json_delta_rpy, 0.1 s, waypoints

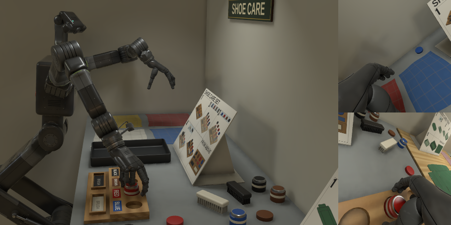R 321 -754 41, 0 0 -100, 71 -71 0, 72, tips 15 5 124, 24 88 126, 6 95 126, -10 40 66, -21 39 59. L 501 -48 233, 0 0 -100, -100 0 0, 96, tips 15 12 123, 21 -106 124, 4 -106 125, -13 -107 122, -28 -104 102. Base. Camera 265 -1935 602, 14 96 -25, 99 -14 0

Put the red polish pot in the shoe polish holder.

{"right": {"position": {"x": 0.7, "y": -0.1, "z": 25.9}, "rotation": {"roll": 0.2, "pitch": 0.1, "yaw": -0.2}, "grip": 0.74, "thumb": {"thumb_x": 0.1, "thumb_y": 0.1, "thumb_z": 0.0}, "index": {"index_x": 0.1, "index_y": 0.1, "index_z": -0.4}, "middle": {"middle_x": 0.0, "middle_y": -1.8, "middle_z": -0.2}, "little": {"little_x": 0.0, "little_y": -0.5, "little_z": 0.4}}, "left": {"position": {"x": 0.3, "y": -0.2, "z": -0.1}, "rotation": {"roll": -0.1, "pitch": 0.0, "yaw": 0.0}}}
